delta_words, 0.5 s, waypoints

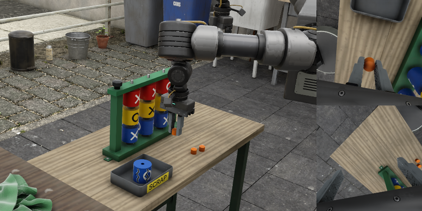R 274 458 1790, 0 100 0, 39 0 -92, 110. L 100 665 1385, 0 100 1, -79 0 62, 21. Base. Camera 783, 2 38 92, 100 -6 0

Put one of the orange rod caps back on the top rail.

R right 0 L left 65 up 107 away 22 tipaway 0 close 12 B500500500
